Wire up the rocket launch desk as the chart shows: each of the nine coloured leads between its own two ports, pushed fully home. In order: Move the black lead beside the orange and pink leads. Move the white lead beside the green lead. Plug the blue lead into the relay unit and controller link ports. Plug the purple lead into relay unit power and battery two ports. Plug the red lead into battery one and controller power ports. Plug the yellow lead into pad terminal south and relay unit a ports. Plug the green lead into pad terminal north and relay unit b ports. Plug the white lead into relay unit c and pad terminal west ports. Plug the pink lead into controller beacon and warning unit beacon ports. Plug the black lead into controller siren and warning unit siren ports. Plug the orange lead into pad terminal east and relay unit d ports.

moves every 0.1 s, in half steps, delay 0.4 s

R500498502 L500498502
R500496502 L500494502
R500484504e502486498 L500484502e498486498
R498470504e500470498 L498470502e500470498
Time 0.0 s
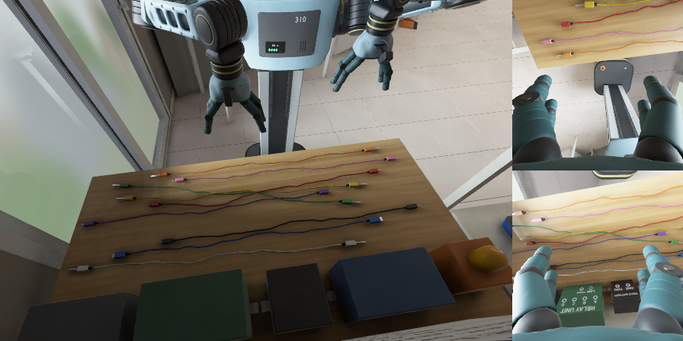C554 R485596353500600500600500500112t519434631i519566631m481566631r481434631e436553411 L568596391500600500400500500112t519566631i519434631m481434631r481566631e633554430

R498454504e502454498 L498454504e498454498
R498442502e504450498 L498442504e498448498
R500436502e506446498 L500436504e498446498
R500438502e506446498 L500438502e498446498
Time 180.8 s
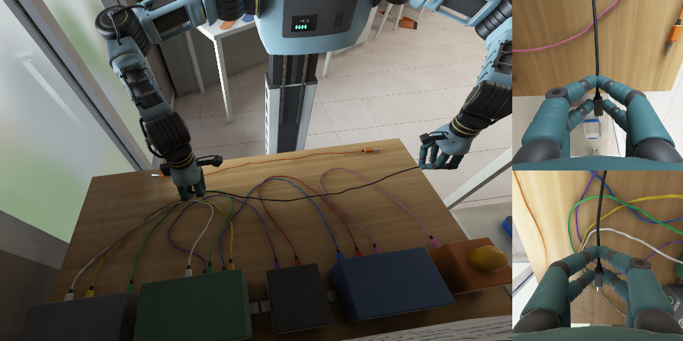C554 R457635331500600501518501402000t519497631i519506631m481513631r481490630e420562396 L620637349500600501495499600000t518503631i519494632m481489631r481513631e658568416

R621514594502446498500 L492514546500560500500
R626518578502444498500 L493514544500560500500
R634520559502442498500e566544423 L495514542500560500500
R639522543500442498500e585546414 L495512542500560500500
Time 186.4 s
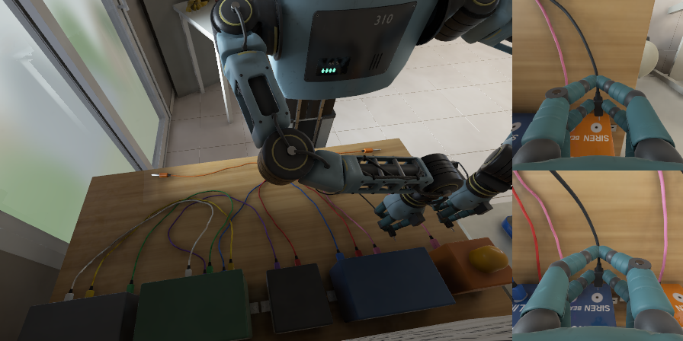C554 R585652313500600501599500514000t519497631i519506631m481513631r481490630e510584315 L625652318500600501599500513000t518503631i519494632m481489631r481513631e670569373

hold
hold
hold
hold
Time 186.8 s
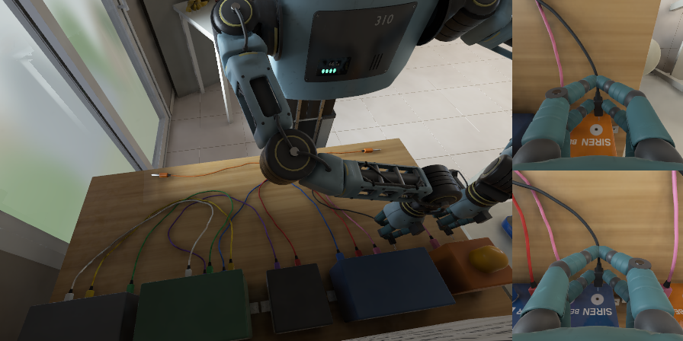C554 R586656309500600500599500514000t519497631i519506631m481513631r481490630e511584316 L626656315500600500599500513000t518503631i519494632m481489631r481513631e669571370

R496498502
hold
hold
hold
hold
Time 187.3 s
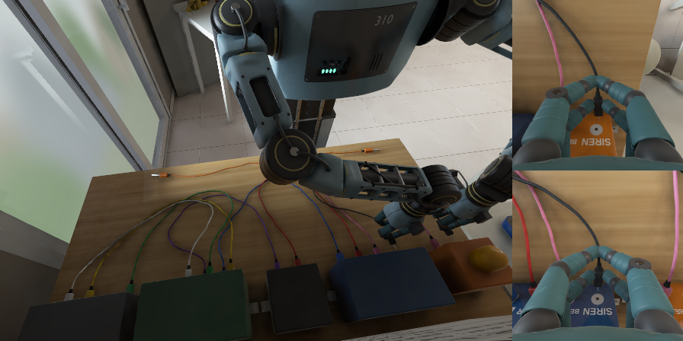C554 R586656309500600500599500514000t519497631i519506631m481513631r481490630e511584316 L626656315500600500599500513000t518503631i519494632m481489631r481513631e669571370

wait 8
R497498494500498500500 L499496492498506500500
R495498484500494498500 L498496482498510500500
R498498480 L498496476
R500498480 L498498478
R501498484 L500498482
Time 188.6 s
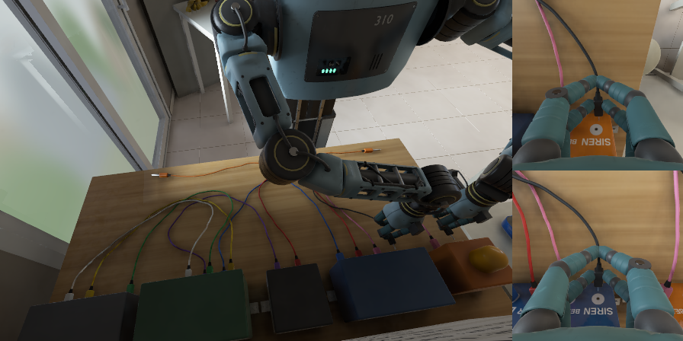C554 R586656309500600500599500514000t519497631i519506631m481513631r481490630e511584316 L626656315500600500599500513000t518503631i519494632m481489631r481513631e669571370

R501498486 L501498484
R499500484 L501500484
R500500482 L502502480
R500500476 L502500478
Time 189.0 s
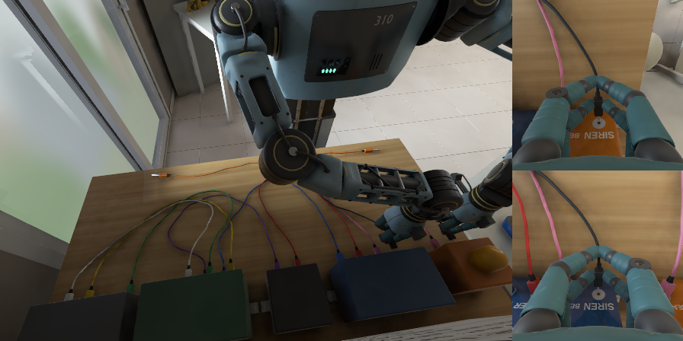C554 R585656306500600500599499517000t519497631i519506631m481513631r481490630e511584316 L626656311500600500600500509000t518503631i519494632m481489631r481513631e668572368

R500500474 L502500474
R500502474 L502500474
R500502472 L502500472
L502500472
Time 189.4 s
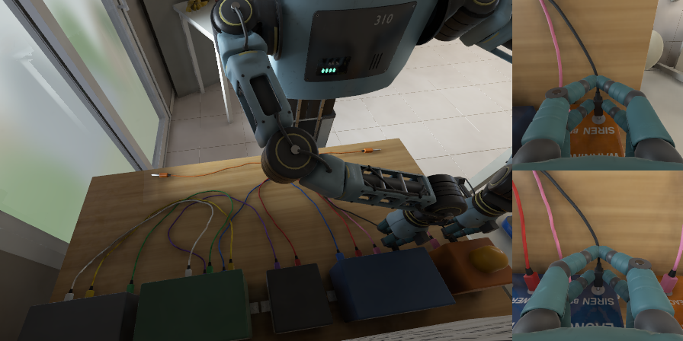C554 R586656303501600501599499517000t519497631i519506631m481513631r481490630e512584316 L626656308500600500600500509000t518503631i519494632m481489631r481513631e667573366

R500502482 L502500482
R499502492 L501500492
R496502500 L498502500
R496502502 L498502502
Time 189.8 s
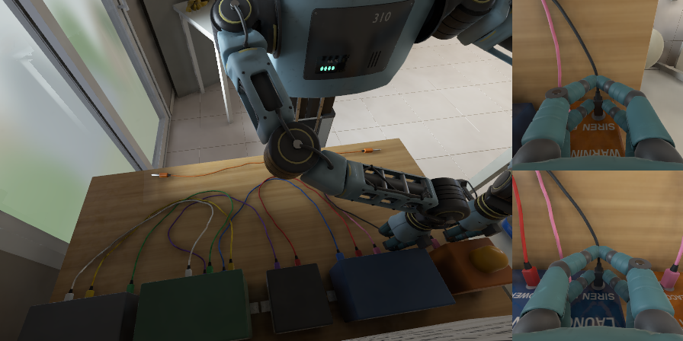C554 R586656301501600501599499517000t519497631i519506631m481513631r481490630e514583316 L626656306500600500600500509000t518503631i519494632m481489631r481513631e666574364

hold
hold
R496500500 L498500500
hold
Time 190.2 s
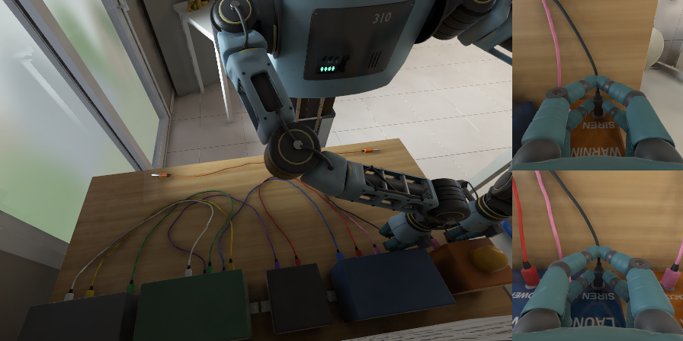C554 R586656301501600500599499517000t519497631i519506631m481513631r481490630e513583316 L626656306500600500600500509000t518503631i519494632m481489631r481513631e666574364

hold
Rt500526482i500461469m500462474r500536474 L498500498t500473481i500540468m500537473r500463474
R498500498t500516489i500472480m500472483r500526483 Lt500484489i500528480m500527483r500472484
Rt500494498i500498495m500494496r500503496 Lt500506498i500502495m500504496r500495496
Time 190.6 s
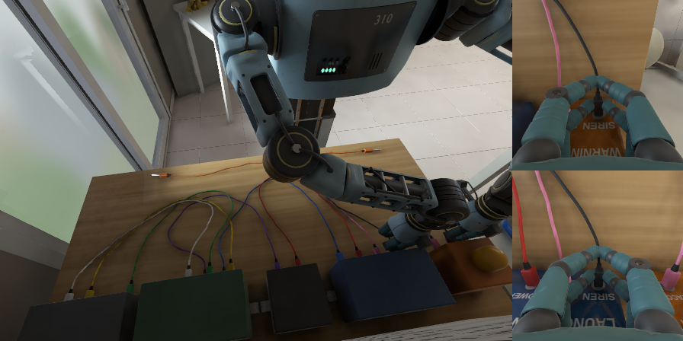C554 R586656301501600500599499517000t519497631i519506631m481513631r481490630e513584316 L626656306500600500600500509000t518503631i519494632m481489631r481513631e667573365

R496496500t500480500i500518499m500512500r500486500 L498498498t500520500i500482499m500486500r500512500
R495476510t499479501i500523500m500515500r500483501 L498482504t500521501i500479500m500483501r500515501
R492454527t499481502i500521502m500516501r500481502 L497466516t500519501m500482501r500516501
R478444566i500511501m500508501r500491501e470484479 L492452544t500509500m500491500r500509500
R460448597500504502500t500497500i500503500m500502500 L488452569m500497500r500503500
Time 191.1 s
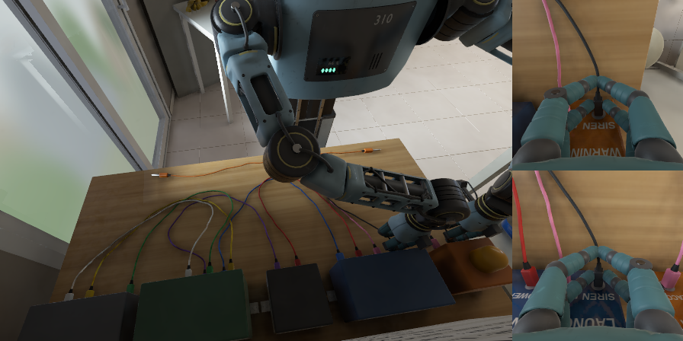C554 R586656301501600500599499517000t519494630i519506630m481514630r481488630e513584316 L626656306500600500600500509000t518506630i519494630m481488630r481514630e667573365

R427460600500516502500m500499500r500501500 L491462582500490500500r500499500
R399474586500530502500 L495476580502476500500m500501500
R376484562502542500500 L497486564502462500500
R366490543504552500500 L496494548502452500500
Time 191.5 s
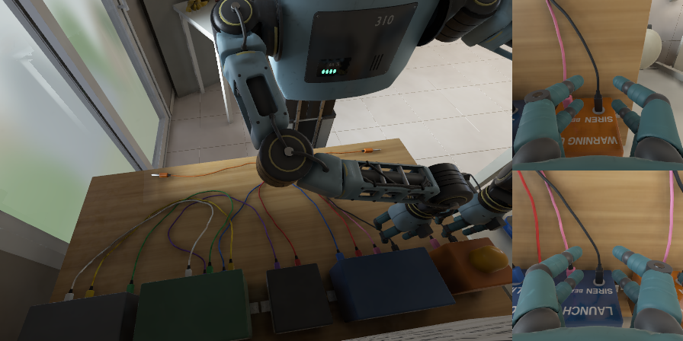C554 R585650305501600500599499517037t518473631i519527631m481528631r481472631e509582314 L626651308500600499600500509036t518527631i519475631m481472631r481528631e668571368

R361494529504558502500 L495496536502444500500
R360498518502564502500e370498519 L496496530502442500500
R360500512502568502500 L496496526502442500500
R361500508502572502500 L498496524500444500500
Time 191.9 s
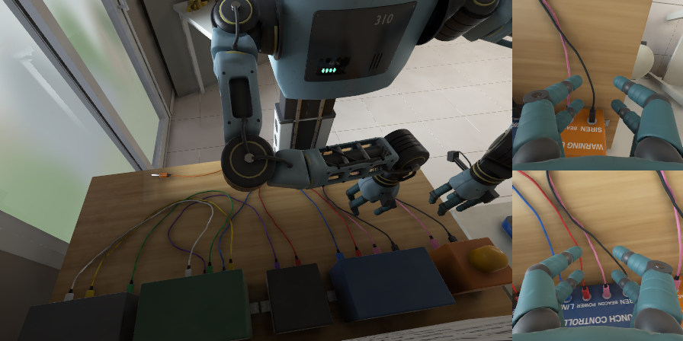C554 R567644322502600499600498497037t518473631i519527631m481527631r481473631e493583311 L625646323500600499597500525038t518527631i519473631m481472631r481527631e672566378

R361500502502574502500 L498498522500444500500
R360500498502574502500 L496498520500444500500
R360500490502574502500 L498496520500442500500
R361502484502574502500 L500496520500442500500
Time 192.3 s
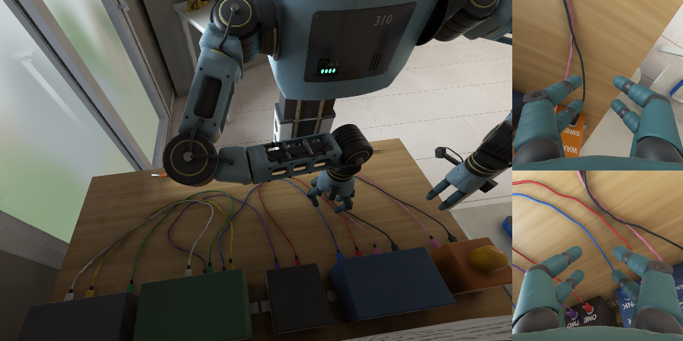C554 R542643325502600499591498459037t518473631i519527631m481527631r481473631e469583314 L625645328500600500582500558038t518527631i519473631m481473631r481527631e673564382

R361502476502572502500 L500498520500442500500
R358504474502570502500 L502498520500444500500
R353502480500564502500 L504498520500444500500
R348504493500560502500 L506498523500444500500
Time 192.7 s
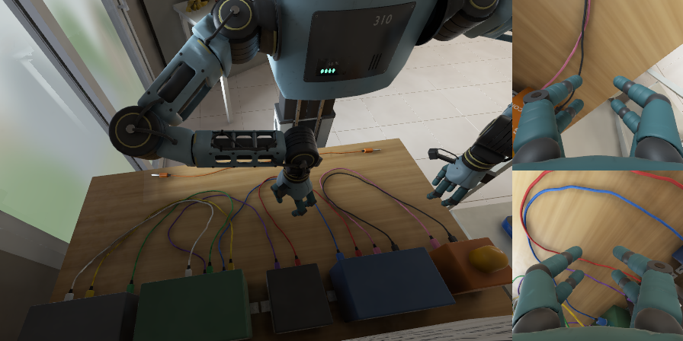C554 R517643324501600499563499422037t518473631i519527631m481527631r481473631e444578327 L625645331500600499556501583038t518527631i519473631m481473631r481527631e673563384

R355504512500552502500 L506498523500448500500
R367504525500542502500 L506496523500456500500
R397502528500530502500 L506498521502466500500
R428502522500520502500 L507498517502476500500
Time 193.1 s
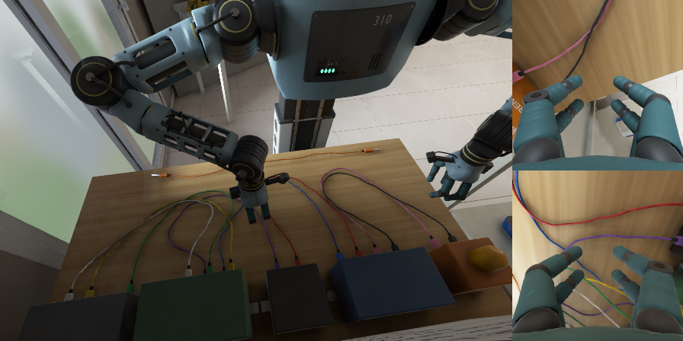C554 R491644320501600500525500403037t518473631i519527631m481527631r481473631e426565347 L625645335500600499523501597038t518527631i519473631m481473631r481527631e674562387

R461500513 L505500510500486500500
R484500505500504500500
hold
hold
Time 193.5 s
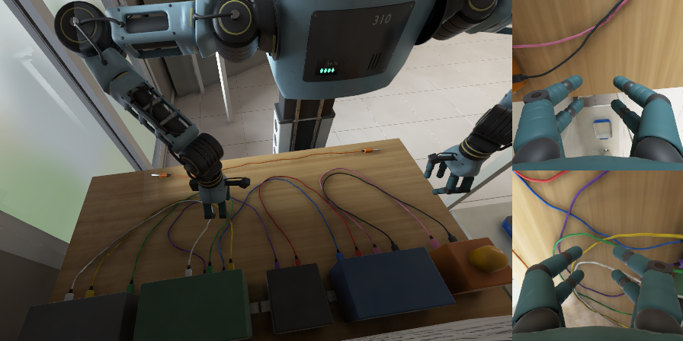C554 R469645323501600500500500400037t518473631i519527631m481527631r481473631e420550366 L626644339500600500497500600038t518527631i519473631m481473631r481527631e674559390

hold
hold
hold
R502500502
hold
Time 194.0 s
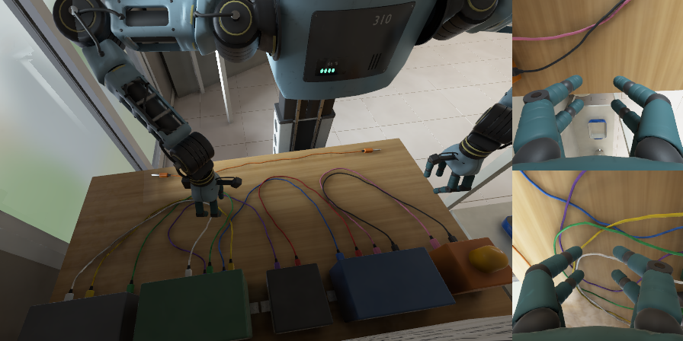C554 R465645324501600500497500400037t518473631i519527631m481527631r481473631e420547369 L627644339500600500492500600038t518527631i519473631m481473631r481527631e674558391

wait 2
B498498500
B491491500
B482482500
R493500507 B473473500
B465466499
B460461499
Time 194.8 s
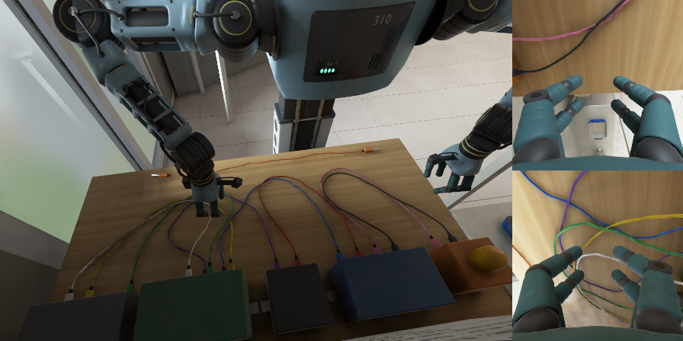C554 R466645324500600500497500400037t518473631i519527631m481527631r481473631e420547369 L627644339500600500492500600038t518527631i519473631m481473631r481527631e674558391

B457458499
B456456500
B458458500
B461462500
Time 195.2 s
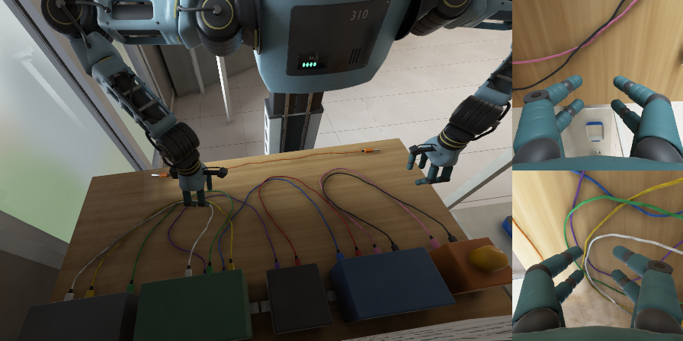C554 R454645334500600500497500400037t518473631i519527631m481527631r481473631e408547379 L615644349500600500492500600038t518527631i519473631m481473631r481527631e662558401

B467467499
B474474499
B483484500
B493493500
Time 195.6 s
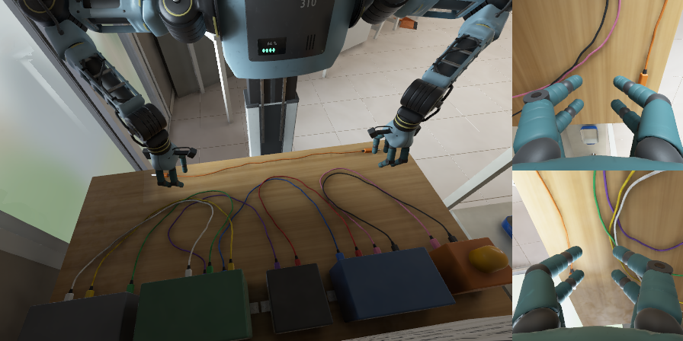C554 R432645350501600500496500400037t518473631i519527631m481527631r481473631e387547395 L593644365500600499493501600038t518527631i519473631m481473631r481527631e641558417

hold
hold
hold
hold
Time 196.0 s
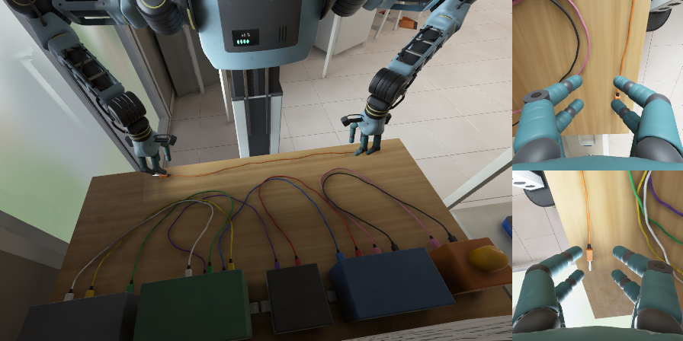C554 R418645361501600499496500400037t518473631i519527631m481527631r481473631e374547405 L579644375501600499493501600038t518527631i519473631m481473631r481527631e628558427

hold
hold
hold
hold
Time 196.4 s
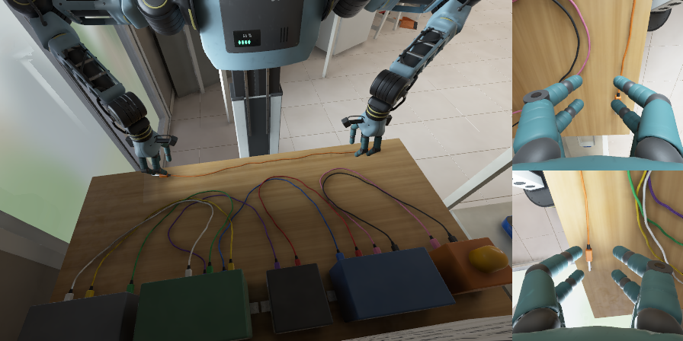C554 R419645360500600500496500400037t518473631i519527631m481527631r481473631e373547405 L580645374500600500493500600038t518527631i519473631m481473631r481527631e627558426

R502510506 L515512517
R503524514 L529524534
R502536520 L546538552
R504542522500500502500 L555544561
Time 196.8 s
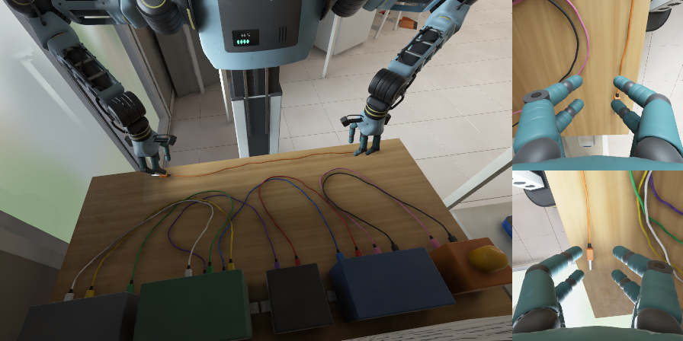C554 R418645361501600500496500400037t518473631i519527631m481527631r481473631e373547405 L580644375500600499493501600038t518527631i519473631m481473631r481527631e627558426

R503538518 L552540556
R505528516 L541530543
R501516510 L522518526
L509508513502500500500
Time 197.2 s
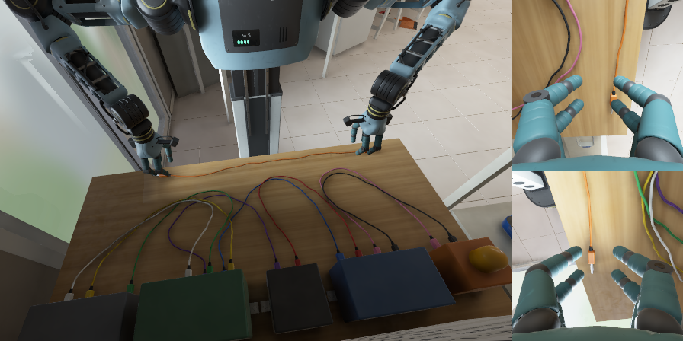C554 R419648362501600500496500400037t518473631i519527631m481527631r481473631e373549404 L584648380500600500493500600038t518527631i519473631m481473631r481527631e627555431

hold
hold
L500498500
hold
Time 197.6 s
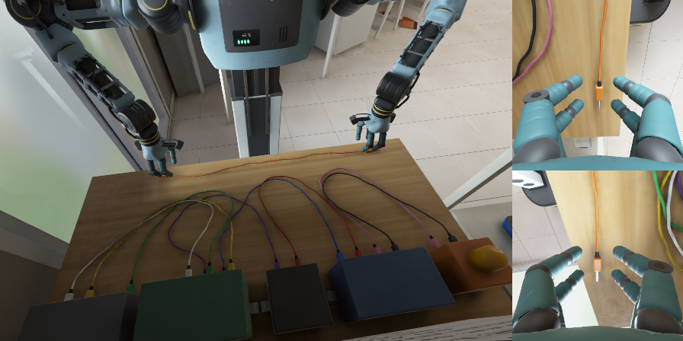C554 R420654365500600500496500400037t518473631i519527631m481527631r481473631e373551402 L592654387500600499493501600038t518527631i519473631m481473631r481527631e627551435

R500502502t500505500i500496500m500495500r500505500 L500502500t500495500i500505500m500505500r500495500
R500512502 L498514502
R498526502500498500500t500505500i500496500m500495500r500505500 L496526502i500505500
R498534500t500505500i500496500m500495500r500505500 L496532502t500495500i500505500m500505500r500495500
R498534500t500505500i500496500m500495500r500505500 L496534502i500505500m500505500r500495500
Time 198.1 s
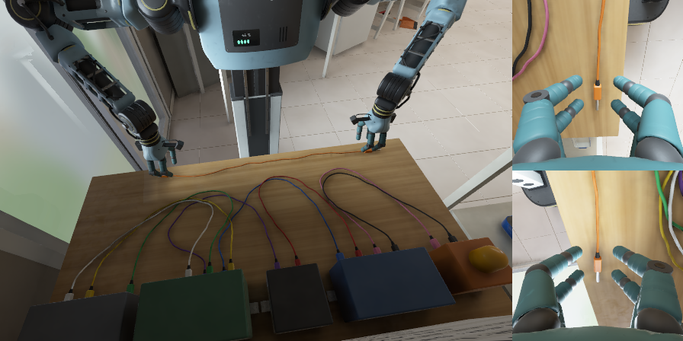C554 R420654365500600500496500400037t518473631i519527631m481527631r481473631e373551402 L592655388500600500493500600038t518527631i519473631m481473631r481527631e627550435

R500530500t500505500i500496500m500495500r500505500 L498532502t500496500i500505500
R500526502t500505500i500496500m500495500r500505500 L500528502t500496500i500505500m500505500r500495500
R500520504t500505500i500496500m500495500r500505500 L500520502t500496500i500505500m500505500r500495500
R500514502t500505500i500496500m500495500r500505500 L500512502498500498500t500496500i500505500
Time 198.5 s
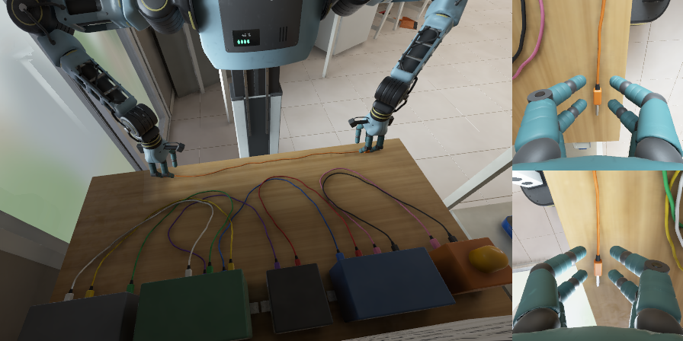C554 R419657365500600500497500400029t518478631i519523631m481523631r481477631e374553400 L592658388500600500493500600028t518523631i519478631m481477631r481523631e627553433

Rt500505500i500496500m500495500r500505500 Lt500496500i500505500m500505500r500495500
Rt500505500i500496500m500495500r500505500 Lt500496500i500505500m500505500r500495500
Rt500505500i500496501m500501500r500500499 Lt500496500i500505500
Rt500505500i500501501m500501500r500500499 Lt500496500i500505500m500499500r500501500
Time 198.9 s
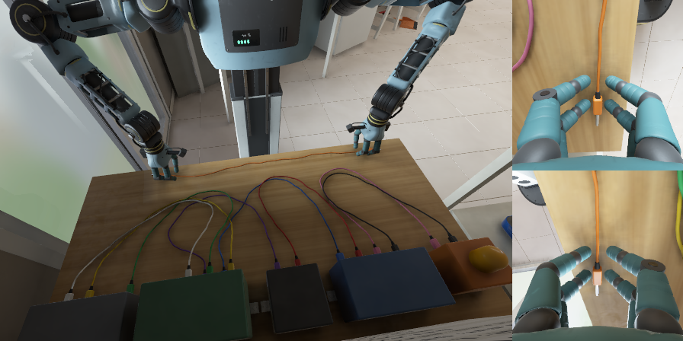C554 R419663365500600500497500400017t518485631i519518631m481516631r481484631e374556397 L592664388500600500493500600016t518517631i519484631m481483631r481516631e627557431

Rt500502499i500498499m500495498r500506498 Lt500496500i500505500
Rt500510495i500484493m500480492r500520492 Lt500496500i500505500
R500500502t500518489i500470483m500467482r500532483 Lt500495500i500505500
Rt500523484i500464475m500459471r500540472 Lt500495500i500506500
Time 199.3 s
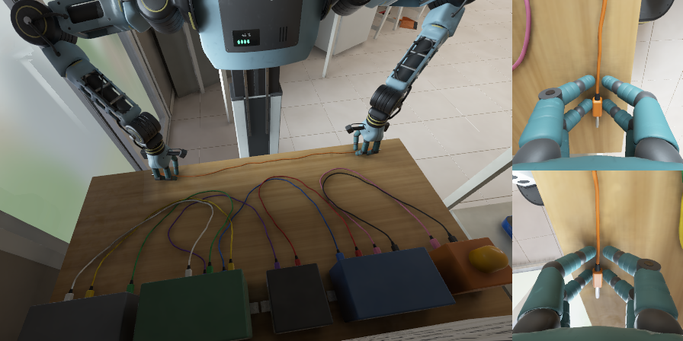C554 R419664365500600500497500400006t518491631i519514631m481514632r481486632e374557397 L592664388501600500493500600006t518512631i519490631m481486632r481513632e627557431

Ri500467476 L500502502t500494500
Rt500521486 Lt500493499i500506499
Lt500495498i500507497m500504499r500496499
Lt500484491i500523487m500521491r500479491
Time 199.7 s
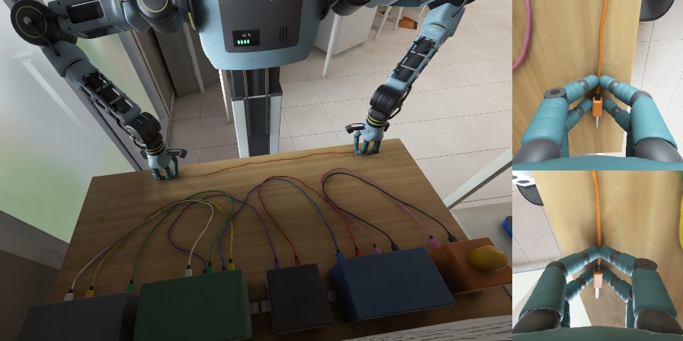C554 R419664365500600500497500400000t518496629i519508629m481512631r481488631e374557397 L592664388501600500493500600000t518508631i519493632m481485631r481515631e627557431

Lt500475484i500537474m500534480r500466480
Lt501471480i500542465m500539473r500461472
hold
Lr500462473
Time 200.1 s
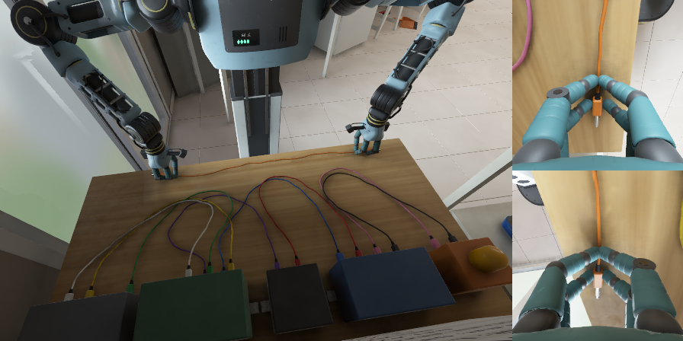C554 R419664365500600500497500400000t518497628i519507629m481512631r481489631e374557397 L592664388501600499493501600000t518507633i519493633m481485631r481514631e627557431

R500496502 L498498502t500472481
R502480498 L492476499
R506458496500498500500 L483448491500502500500
R509440493500486500500 L462424471500510500500
